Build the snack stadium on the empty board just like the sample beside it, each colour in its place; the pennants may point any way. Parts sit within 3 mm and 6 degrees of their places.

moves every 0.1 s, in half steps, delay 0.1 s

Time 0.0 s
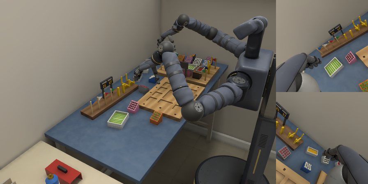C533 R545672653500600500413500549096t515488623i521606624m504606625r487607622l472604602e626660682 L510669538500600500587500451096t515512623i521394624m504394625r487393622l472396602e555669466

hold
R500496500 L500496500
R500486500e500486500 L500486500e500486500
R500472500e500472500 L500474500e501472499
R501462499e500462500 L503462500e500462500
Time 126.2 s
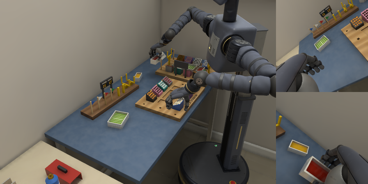C533 R529707683500600501409499541040t516520624i521574626m504574625r488574622l472571609e598637736 L548696513500600500589500455062t515491624i521415625m505415625r488415622l472412609e638639462

R515508382499446498500
R514510385499448498500
R513512383500448500500
R513512383500446500500e415502460
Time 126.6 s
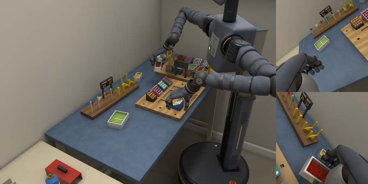C533 R532710657500600501400500502040t516520624i521574626m504574625r488574622l472571609e581638731 L548696513500600500589500455062t515491624i521415625m505415625r488415622l472412609e638639462

R513514383497446500500e415502450
R514516385497448500500e417504446
R514518385500448500500
R512522386500448500500
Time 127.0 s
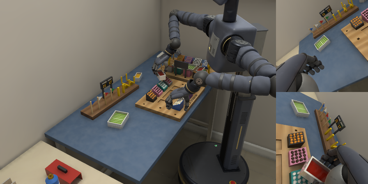C533 R535714628500600501410500457040t516520624i521574626m504574625r488574622l472571609e562639718 L548696513500600500589500455062t515491624i521415625m505415625r488415622l472412609e638639462

R512524386499446498500e427510424
R512528386499448498500e430508415
R512532389498450501500e438514409
R513540400498454501500e451520417
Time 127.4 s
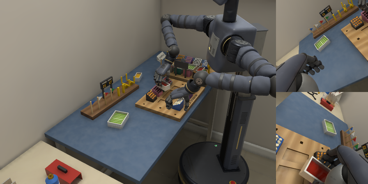C533 R538721603500600501433500426040t516520624i521574626m504574625r488574622l472571609e546642699 L548696513500600500589500455062t515491624i521415625m505415625r488415622l472412609e638639462

R510546417498462501500e462520422
R506546442500474500500e477528443
R503542466500484500500e489528464
R502528486497492500500
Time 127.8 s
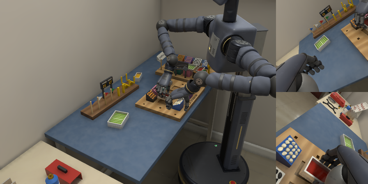C533 R540730592500600501447501415040t516520624i521574626m504574625r488574622l472571609e540648685 L548696513500600500589500455062t515491624i521415625m505415625r488415622l472412609e638639462

Rt499513497m501496498
hold
hold
hold
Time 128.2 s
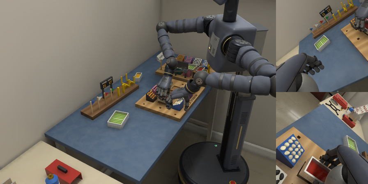C533 R540731592500600500448500415040t515520624i521574626m505574625r488574622l472571609e541649685 L548696513500600500589500455062t515491624i521415625m505415625r488415622l472412609e638639462

hold
R498500501
R498504501
R500508503
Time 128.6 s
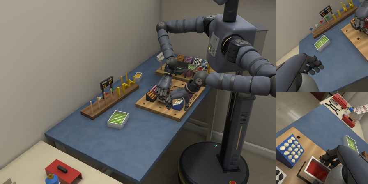C533 R540732592500600500448500415040t515520624i521574626m505574625r488574622l472571609e541649685 L548696513500600500589500455062t515491624i521415625m505415625r488415622l472412609e638639462

R501510502
R500510500
R500508500
R500508500
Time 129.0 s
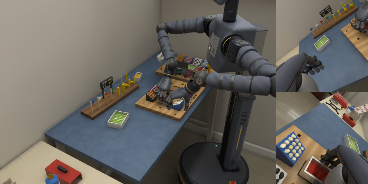C533 R539734592500600500448500415040t515520624i521574626m505574625r488574622l472571609e541651685 L548696513500600500589500455062t515491624i521415625m505415625r488415622l472412609e638639462

R500508500
R500508500
R500508500
R500506500t501514498
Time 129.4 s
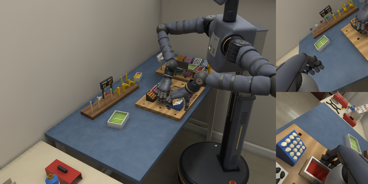C533 R540736592500600500448500415040t515519624i521574626m505574625r488574622l472571609e541652685 L548696513500600500589500455062t515491624i521415625m505415625r488415622l472412609e638639462

hold
R501500502
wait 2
Rt500507499i500496499m500498499r500499500
Rt499500500i500499500m500499500r500500501
Rt500498500i500501500m500502500r500502500l500502500
Rt500497500i500503500m500503500r500503500l500503500
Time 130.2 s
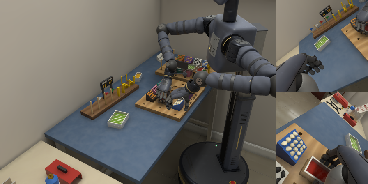C533 R540737592500600500448500415043t515518624i522575626m505575625r488575622l472572609e541653685 L548696513500600500589500455062t515491624i521415625m505415625r488415622l472412609e638639462

Rt500497500i500504500m500504500r500504499l500505500
Rt500497500i500504500r500504500l500504500
Rt500497500i500503500r500504500l500508500
hold
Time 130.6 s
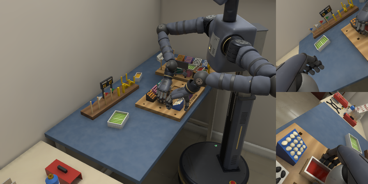C533 R540737592500600500448500415050t515514624i522580626m505579625r488580622l472579609e541653685 L548696513500600500589500455062t515491624i521415625m505415625r488415622l472412609e638639462

Rm499501501
R500500500
hold
hold
R496468508500502500500
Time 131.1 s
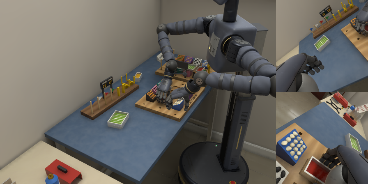C533 R540737592500600500448500415051t515514624i522580626m504580626r488581622l472582609e541653685 L548696513500600500589500455062t515491624i521415625m505415625r488415622l472412609e638639462

R489438520500506500500t500497500i499503500m500504500r500503500l500504500e499446523
R474436553500520500500e514446551
R460450585502534499500e531456576
R451462603500540497500i500501500e547470587
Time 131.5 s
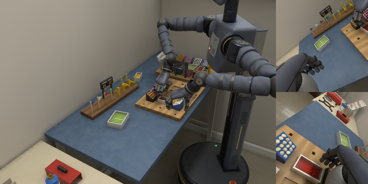C533 R533723606500600500433500426057t515511624i521583626m504583626r488583622l472586609e545643696 L548696513500600500589500455062t515491624i521415625m505415625r488415622l472412609e638639462

R447472609500542500500e553480582
R445480610500542500500e556480576
R447486609500542500500e557484567
R447490609501544502500e556490558
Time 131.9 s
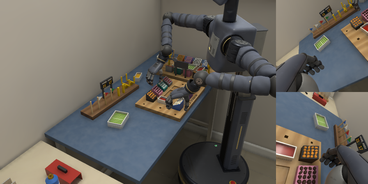C533 R522719627500600499415500447057t515511624i521583626m504583626r488583622l472586609e557638713 L548696513500600500589500455062t515491624i521415625m505415625r488415622l472412609e638639462

R445492610503544500500e552492549
R445494610502542499500e549494541
R444498611500542500500e545494536
R446502611500544500500e536496526
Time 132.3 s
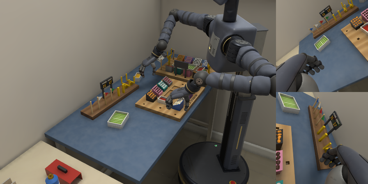C533 R510718651500600499402500478057t515511624i521583626m504583626r488583622l472586609e568637723 L548696513500600500589500455062t515491624i521415625m505415625r488415622l472412609e638639462

R445506610503544500500
R447512609503542500500
R447518606501542502500
R455532593500538500500e500508500
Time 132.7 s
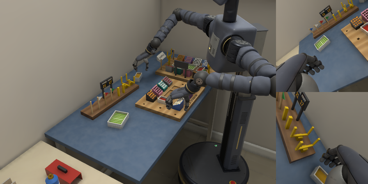C533 R497722678500600500401500515057t515511624i521583626m504583626r488583622l472586609e574638726 L548696513500600500589500455062t515491624i521415625m505415625r488415622l472412609e638639462

R463544573500528500500e486508490
R479552539501516502500e485520489
R494552512e485522489
R502532499e490512493
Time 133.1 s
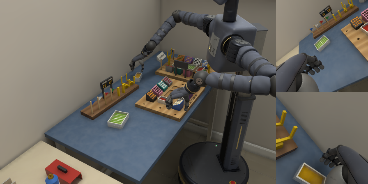C533 R493731686500600500403500525057t515511624i521583626m504583626r488583622l472586609e571641724 L548696513500600500589500455062t515491624i521415625m505415625r488415622l472412609e638639462

R502510499e499508498
Re500500500
hold
hold
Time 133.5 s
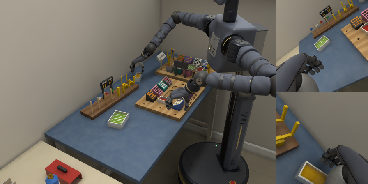C533 R494733686500600500403500525057t515511624i521583626m504583626r488583622l472586609e570642724 L548696513500600500589500455062t515491624i521415625m505415625r488415622l472412609e638639462

hold
hold
R502512499
R503526498499498498500
R502532499
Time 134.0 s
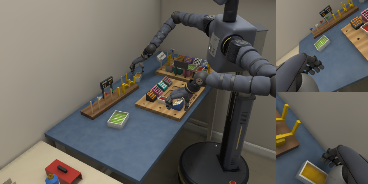C533 R494736685500600500403501524057t515511624i521583626m504583626r488583622l472586609e570643724 L548696513500600500589500455062t515491624i521415625m505415625r488415622l472412609e638639462

R500530500t500505500i500496500m500495500r500496500l500496500
R499524498t500512500i500488500m500488500r500488500l500489500
R500516500t500512500m500488500r500488500l500489500
R502508499t500502500i500499500m500499500r500494500l500494500
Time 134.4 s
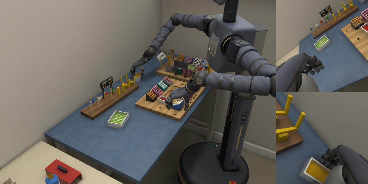C533 R494741685500600500403500524041t515518625i521574626m504574626r488574622l472577609e568646722 L548696513500600500589500455062t515491624i521415625m505415625r488415622l472412609e638639462

Rt500505499i500500499m500501499l500498500
Rt500511498i500497499m500500499r500498499
Rt500513498i500494499m500498499r500497499
hold
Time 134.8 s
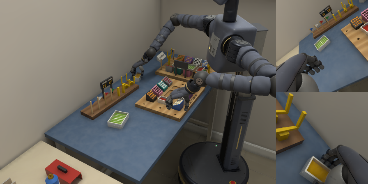C533 R494741685500600500403500524040t516520624i521575625m504575625r487574622l472575609e568646722 L548696513500600500589500455062t515491624i521415625m505415625r488415622l472412609e638639462

Rt500513498i500492499m500495499l500497500
R500496500500498500500i500491499
R507472495500490500500
R513448491500476500500t500514497
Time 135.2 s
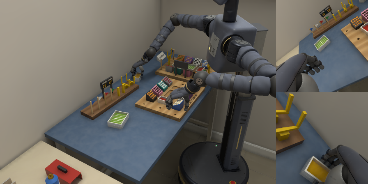C533 R494739685501600500402501520040t516520624i521575625m504574625r487573622l472572609e569645723 L547696513500600500589500455062t515491624i521415625m505415625r488415622l472412609e638639462

R524444485501458502500
R534452479500444500500
R537462476500438500500
R534468476500436500500e535488519
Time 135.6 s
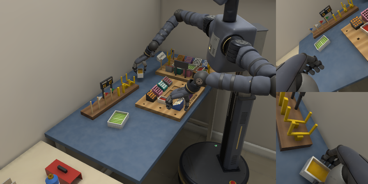C533 R501729680500600500402500482039t516520624i521575625m504574625r487573622l472572609e578638729 L548696513500600500589500455062t515491624i521415625m505415625r488415622l472412609e638639462

R533476477499438498500e529490516
R533480477499442498500e515482507 Le500502500
R529482479500446500500
R528484480500446500500e509498506
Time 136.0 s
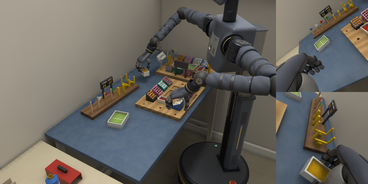C533 R508724675501600500419501442039t516520624i521575625m504574625r487573622l472572609e582635731 L548696513500600500589500455062t515491624i521415625m505415625r488415622l472412609e638639462

R529484479500446500500e515516507 Le500500500
R535484477500440500500e512520504
R537484476500436500500
R536484475497434500500
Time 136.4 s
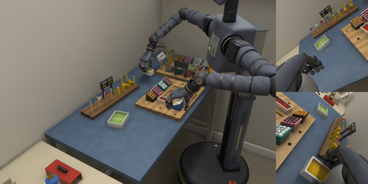C533 R515721671500600501451501413039t516520624i521575625m504574625r487573622l472572609e584638732 L548696513500600500589500455062t515491624i521415625m505415625r488415622l472412609e638639462

R536486472499434498500
R536486475500434500500
R536488475500434500500
R536488475500434500500e466498483
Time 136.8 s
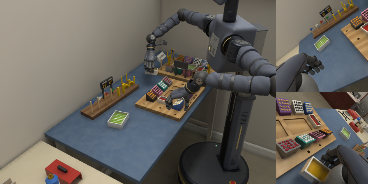C533 R523718665500600500500500400039t516520624i521575625m504574625r487573622l472572609e580640730 L548696513500600500589500455062t515491624i521415625m505415625r488415622l472412609e638639462

R536488475500434500500e465496481
R536488475500434500500e463496479
R539490475500434500500
R537492476500436500500
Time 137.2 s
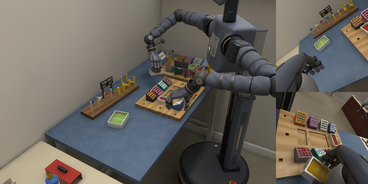C533 R532715659499600500554500416039t516520624i521575625m504574625r487573622l472572609e572639726 L548696513500600500589500455062t515491624i521415625m505415625r488415622l472412609e638639462

R536492475502436499500
R536492475502434499500
R536492475499434498500e457494467
R538494473499436498500e457490464
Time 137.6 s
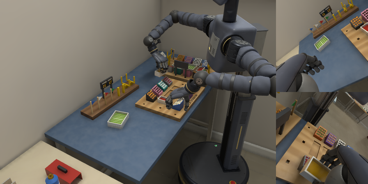C533 R540714653500600500588500452039t516520624i521575625m504574625r487573622l472572609e564639719 L548696513500600500589500455062t515491624i521415625m505415625r488415622l472412609e638639463

R538492473500436500500
R538494473500436500500t499514497m501496499
R537496476500436500500
R537496476500436500500
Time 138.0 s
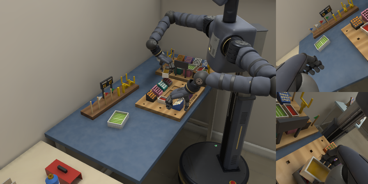C533 R548713648500600500600500499040t516520624i521575625m504574625r487573622l472572609e555639711 L548696513500600500589500455062t515491624i521415625m505415625r488415622l472412609e638640463

R536496475502436499500e460496450
R536498475502436499500e460494447
R538500473500436500500e461492442
R538502473500436500500e462488439
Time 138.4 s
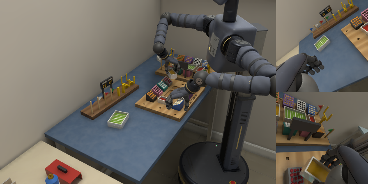C533 R556713643500600500591500542040t515520624i521574625m504574625r487573622l472572609e547638700 L548696513500600500589500455062t515491624i521415625m505415625r488415622l472412609e638639462

R537504476500436500500e465492437
R537508476499436498500e469502436
R535518477499440498500e473512434
R524546483500458500500
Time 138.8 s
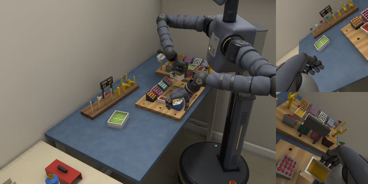C533 R563715637500600500561500579040t515520624i521574625m504574625r487573622l472572609e540638686 L548696513500600500589500455062t515491624i521415625m505415625r488415622l472412609e638639462

R513570491500478500500
R503572498500492500500e500556483
R501558502500498500500e504546495
R501530502e504526495
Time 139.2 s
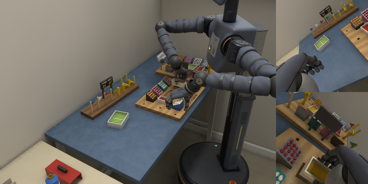C533 R565730636500600500552500585040t515520624i521574625m504574625r487573622l472572609e539649680 L548696513500600500589500455062t515491624i521415625m505415625r488415622l472412609e638639462

hold
R500498500
hold
hold
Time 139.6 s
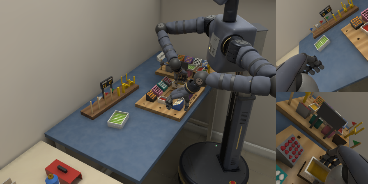C533 R565731636500600500552500585040t515520624i521574625m504574625r487573622l472572609e539649680 L548696513500600500589500455062t515491624i521415625m505415625r488415622l472412609e638639462

R500504500498498501500
R501508502500496503500
R503510500500496503500
R502508499
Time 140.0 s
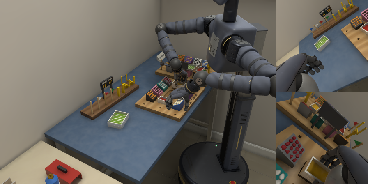C533 R565733636498600500550501586040t515520624i521574625m504574625r487573622l472572609e539650680 L548696513500600500589500455062t515491624i521415625m505415625r488415622l472412609e638639462

R500508500498498501500
R501510502
R501510502
R500508500
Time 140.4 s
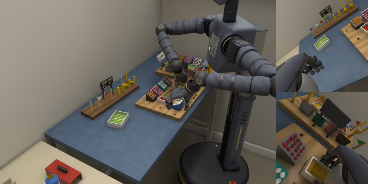C533 R565735636498600499550502587040t515520624i521574625m504574625r487573622l472572609e539652680 L548696513500600500589500455062t515491624i521415625m505415625r488415622l472412609e638639462

R500506500
R500506500
R500504500
hold
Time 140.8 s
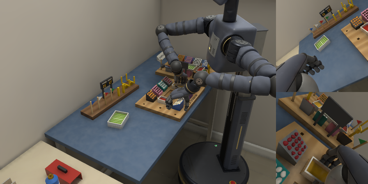C533 R565737636498600499550502587041t516519624i521575625m504574625r488574622l472572609e539652679 L548696513500600500589500455062t515491624i521415625m505415625r488415622l472412609e638639462

hold
Rt500510498i500494499m500497499r501499500
Rt500503500i500498500m500499500r500499500
Rt500499500i500501500m500501500r500501500l500501500
Rt500498500i500503500m500503500r500502500l500503500
Rt500497500i500504500m500504500r500504500l500504500
Rt500496500i500504500m500505500r500505500l500505500
Rm500502500r500505500l500506500
Rm500501500l500507500
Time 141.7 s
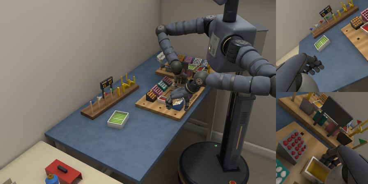C533 R565737636498600499550502587049t515515624i521579625m504579625r487578622l472577610e539653680 L548696513500600500589500455062t515491624i521415625m505415625r488415622l472412609e638639462

hold
hold
R498468501500504500500 L476484512t500505500i500495500m499495500r500495500l500496499
R496434501500510500500 L451470525500498500500t500513500i500487500m499487500r500487500l500489496
